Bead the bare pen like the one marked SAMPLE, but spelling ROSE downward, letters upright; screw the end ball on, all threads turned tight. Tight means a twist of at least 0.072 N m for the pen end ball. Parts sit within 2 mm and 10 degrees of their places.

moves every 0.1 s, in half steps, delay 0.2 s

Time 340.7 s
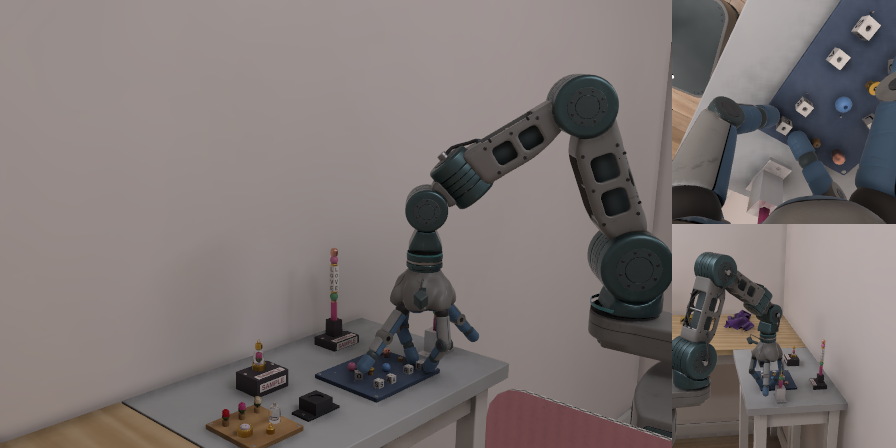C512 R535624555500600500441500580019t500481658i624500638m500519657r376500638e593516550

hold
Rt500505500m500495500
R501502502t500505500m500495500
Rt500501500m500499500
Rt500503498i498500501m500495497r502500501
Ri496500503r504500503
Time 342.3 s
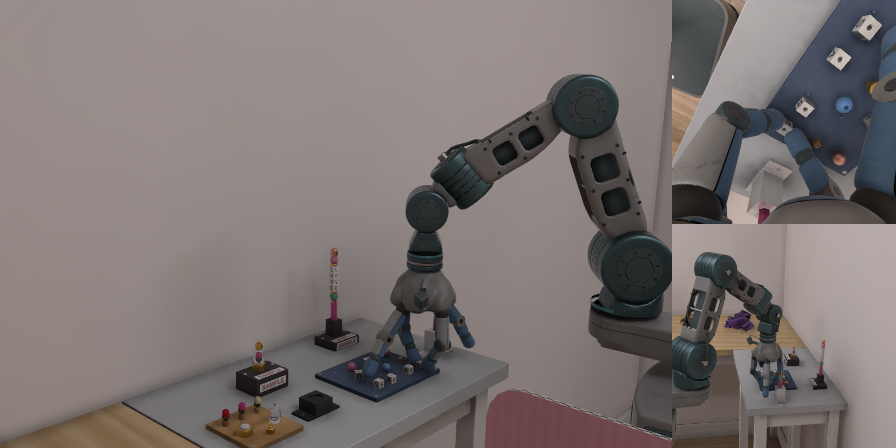C512 R535624555500600500441500581008t500487657i613500647m500514657r387500647e593516550

R512426530500492500500
R519412542500488500500
R521404548500486500500
R522402551499486498500
R523404553499488498500
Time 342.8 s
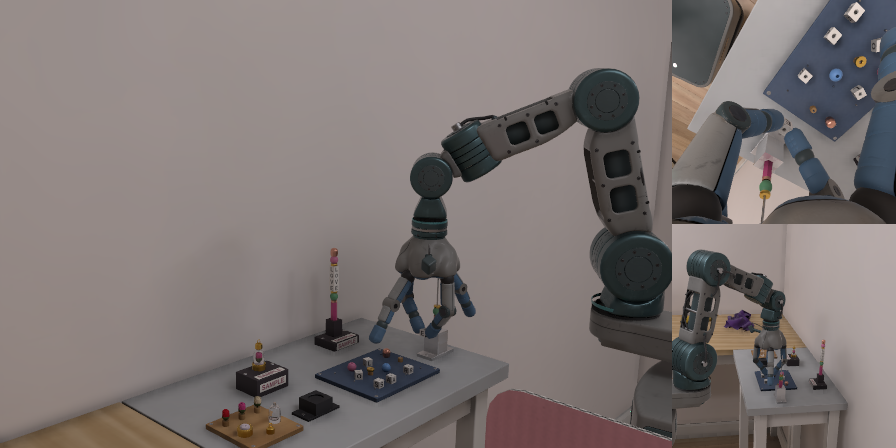C512 R537609561499600500436500577008t500487657i612500648m500514657r388500648e603513551

R520410552502488499500
R519416548502488499500
R515434539499490498500
R511456528499494498500
R506478515
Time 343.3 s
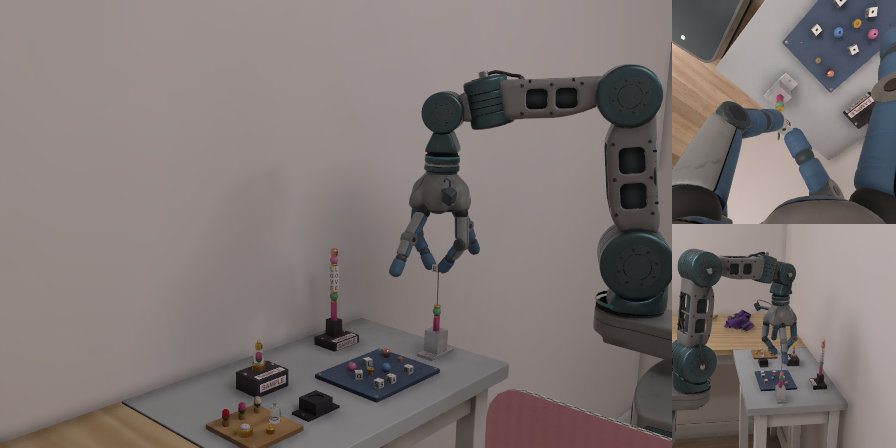C512 R543584574499600500427499569008t500487657i612500648m500514657r388500648e612512554

hold
hold
hold
hold
R497514499500498500500
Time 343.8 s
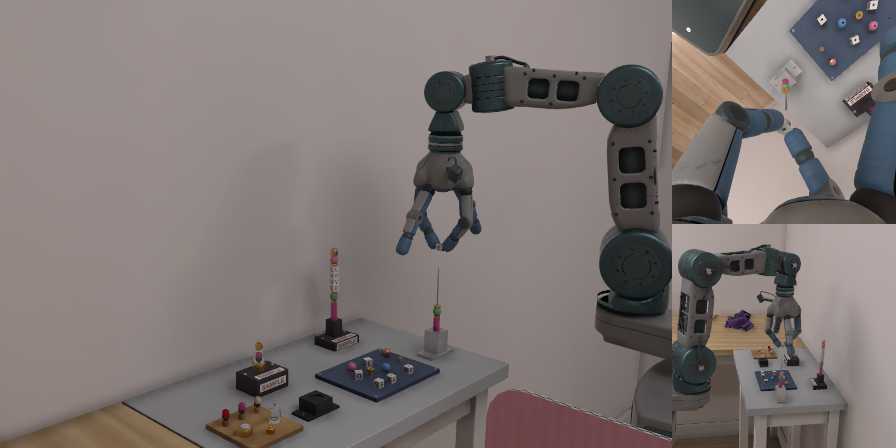C512 R545578578500600500426500567008t500487657i612500648m500514657r388500648e613512555

R495528498500496500500
R496530500
R500524500
R500518500
R500514500
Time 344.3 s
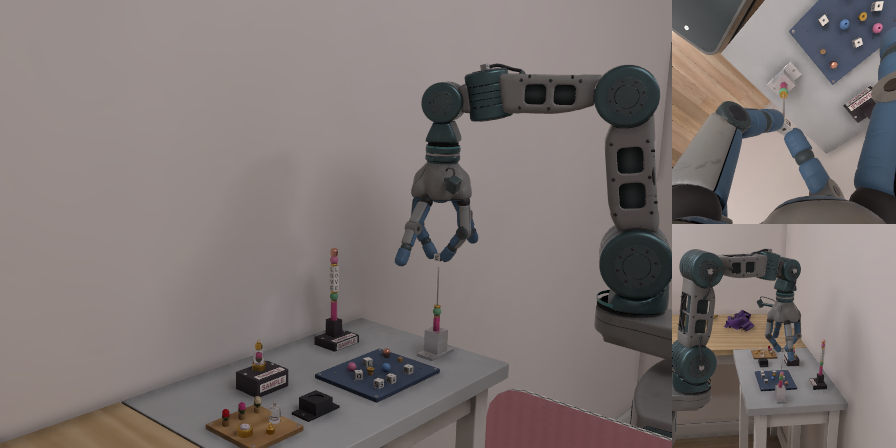C512 R544583578500600500424500565008t500487657i612500648m500514657r388500648e612512555

R500512500e501500508
R500512500
R501514502
R500520500
R502530499
